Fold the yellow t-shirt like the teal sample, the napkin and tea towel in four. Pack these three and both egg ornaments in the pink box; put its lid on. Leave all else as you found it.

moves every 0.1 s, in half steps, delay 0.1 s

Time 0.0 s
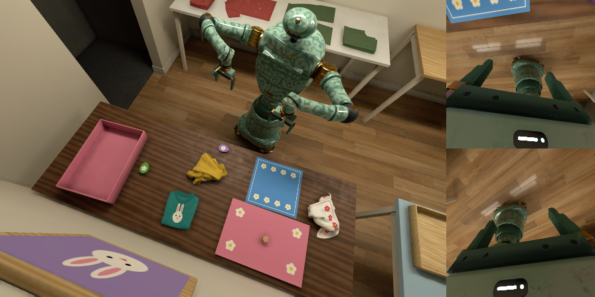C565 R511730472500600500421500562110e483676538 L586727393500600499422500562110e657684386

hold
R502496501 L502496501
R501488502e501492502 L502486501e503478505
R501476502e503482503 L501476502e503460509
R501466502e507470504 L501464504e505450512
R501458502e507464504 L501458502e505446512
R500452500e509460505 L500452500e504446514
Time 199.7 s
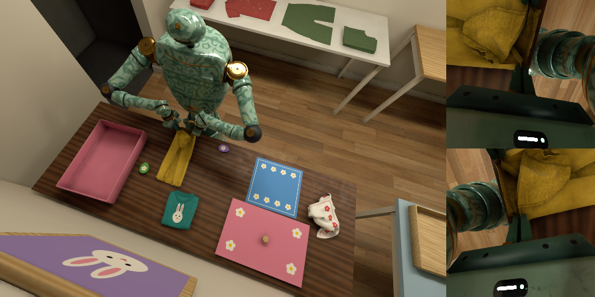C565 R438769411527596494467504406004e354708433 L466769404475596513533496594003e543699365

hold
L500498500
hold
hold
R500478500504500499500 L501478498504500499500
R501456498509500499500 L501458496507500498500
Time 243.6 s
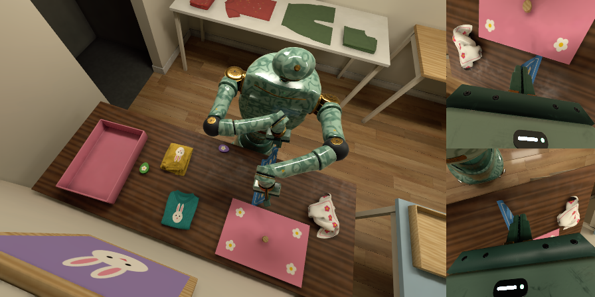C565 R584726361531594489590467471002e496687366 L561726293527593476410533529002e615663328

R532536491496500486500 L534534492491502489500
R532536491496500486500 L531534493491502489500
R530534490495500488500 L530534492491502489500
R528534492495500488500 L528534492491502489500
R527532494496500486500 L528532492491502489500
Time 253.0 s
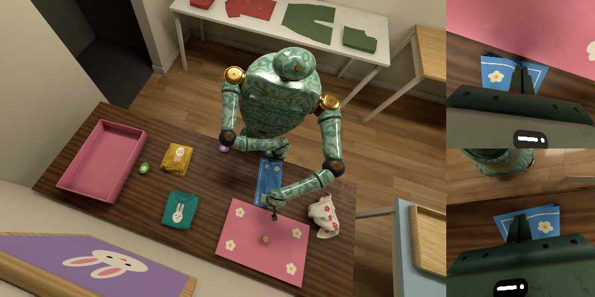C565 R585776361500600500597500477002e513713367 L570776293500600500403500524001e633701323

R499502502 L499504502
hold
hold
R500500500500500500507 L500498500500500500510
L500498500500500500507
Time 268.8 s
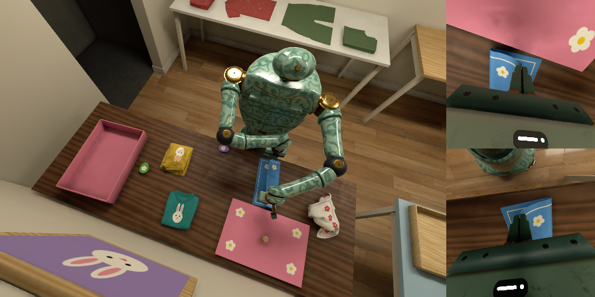C565 R582765361500600500597500477001e510705364 L567765294500600500403500524001e632694322

hold
hold
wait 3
R493508504 L493508502
R486516506 L484518504
R482520505 L480522504
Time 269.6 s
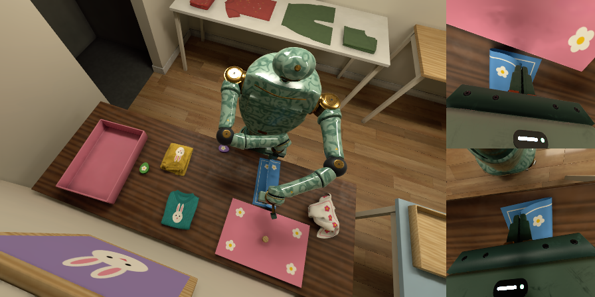C565 R582766361500600500597500477001e510705365 L566765294500600500403500524001e631695322

R484520505 L482520503
R488520505 L486518504
R491520503 L491520503
R493520504 L491518503
R494520505 L493518502
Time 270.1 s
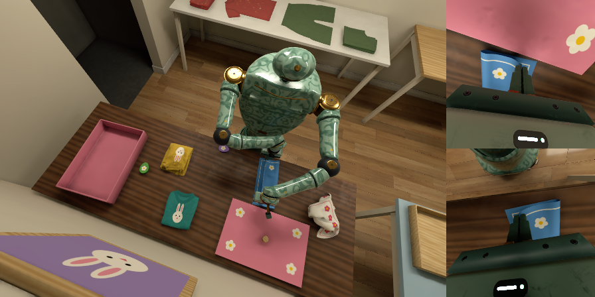C565 R578771362500600500597500477001e506709366 L562771295500600500403500524001e626699323

R495518503 L495518503
R495518503 L495518503
R495518503 L496516501
R498516501 L498516501
R499508502
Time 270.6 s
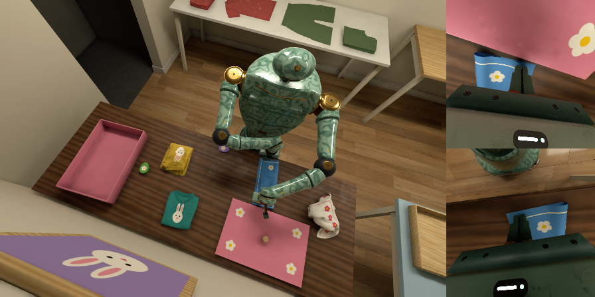C565 R576777363500600500597500477001e505713368 L560776296500600500403500524001e624702324

hold
L500498500
hold
hold
R500500500500500500513 L500498500500500500513
hold
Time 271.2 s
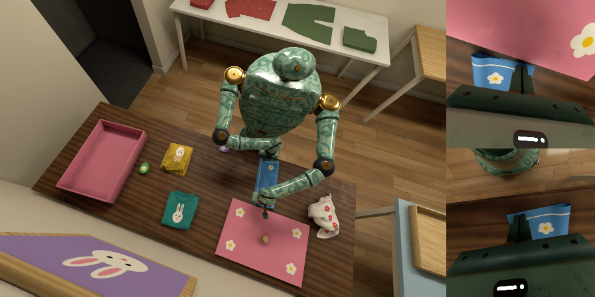C565 R576778363500600500597500477001e505714368 L560778296500600500403500524001e623703324

hold
R499498502 L499500502
hold
hold
R500500500500500500515 L499498502500500500515
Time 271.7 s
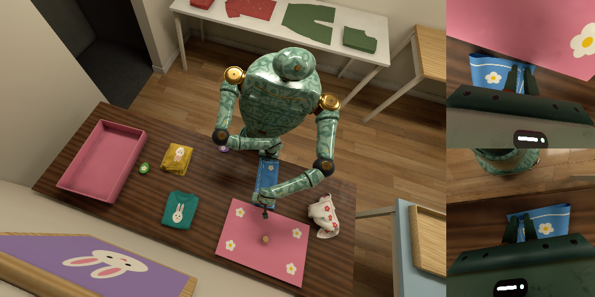C565 R576778363500600500597500477014e505714368 L560778296500600500403500524014e623703324

hold
R498500501 L498498501
hold
hold
hold
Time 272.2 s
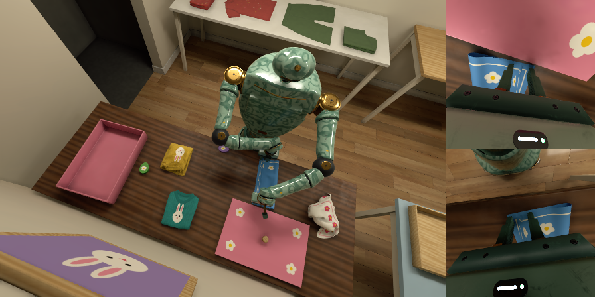C565 R576778363500600500597500477029e504714368 L560778296500600500403500524029e623703324

R501490498 L502488501
R501480498500500500503 L500478500
R501476496 L500472500
R502480494 L501472502500500500503
R505488476 L502470501
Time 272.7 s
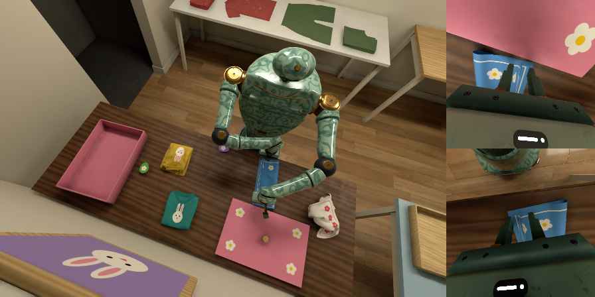C565 R576775362500600500597500477032e504712367 L560774296500600500403500524029e624701324

R511494457500500500503 L504468501
R515496450 L509466505500502500500
R515498452 L515464507500502500504
R510510461 L520464508500502500500
R506520475 L524464510500502500503
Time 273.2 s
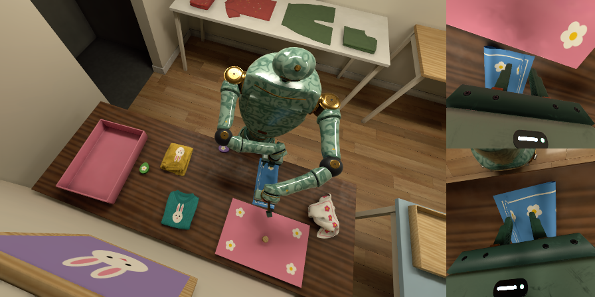C565 R579773351500600500597500477035e508710366 L562765297500600500403500525036e628695322

R504522489e506524506 L528462511500502500500
R501516498 L530460511500502500500
R499514502 L532460512
R500514500500502500500 L532458512501502498505
R500508500 L532462512502504499500
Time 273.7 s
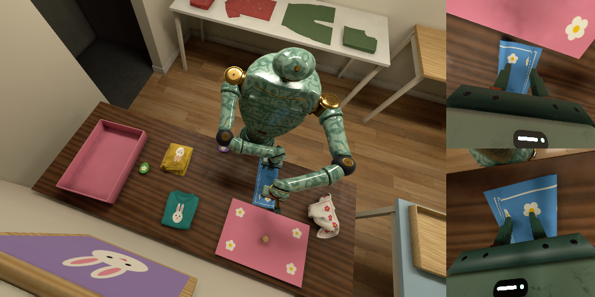C565 R579778349500600500597500477035e510715367 L569755299499600499404500526039e637689322

R499502502 L530462511502504501503
R501500511498502499500 L529462509500502500500
R504498520500504500500 L527462508500502500503
R505498525500506500500 L525464508
R507500525500506500500 L527466508501502498503
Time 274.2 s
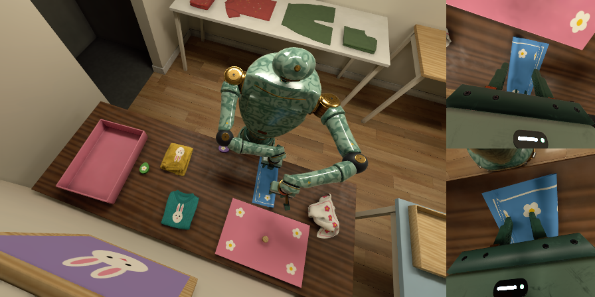C565 R580779351500600500597500474035e510715368 L577744301499600500404499529050e646683322

R506500523500506500500 L527466506501504498500
R506498523500504500500 L527464506500504500503
R506498523500504500500 L527464506500502500500
R505498525500506500500 L529466509502502501503
R505500525500506500500 L529466507501504498500
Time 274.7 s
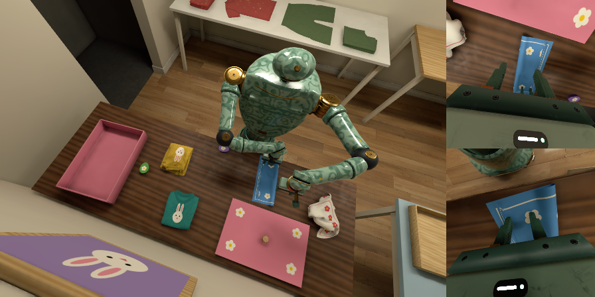C565 R581779357500600500595500470035e510715367 L585735303500600499405500531059e654677324

R506498523500504500500 L527468506
R502486513 L515480505
R501474504 L506492502
R500468500
R500470500
